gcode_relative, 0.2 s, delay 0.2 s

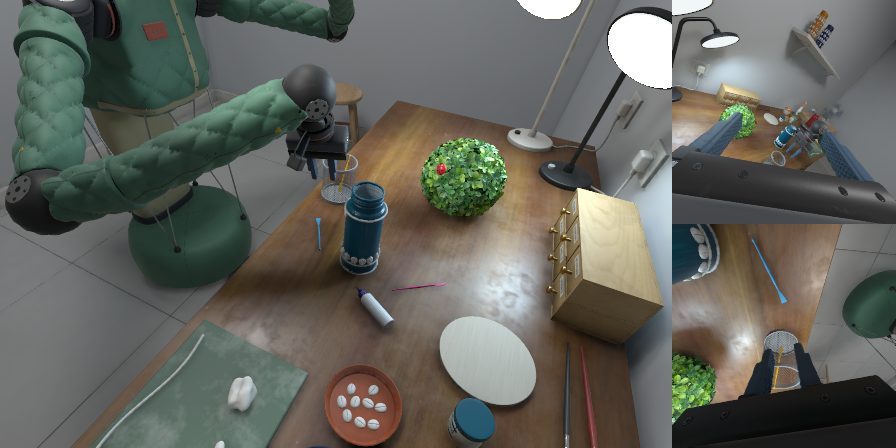R 815 -262 112, -2 34 -94, -95 -29 -8, 28. L 714 146 409, 73 -68 -7, -61 -70 37, 110. Camera 1096 -828 530, -30 69 -66, 90 44 5

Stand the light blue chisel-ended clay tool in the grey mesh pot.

T1 G91 G1 X-0.2 Y-6.9 Z-23.8 A-7.8 B-1.4 C4.4 S28.4
T2 G91 G1 X0.0 Y-0.1 Z0.0
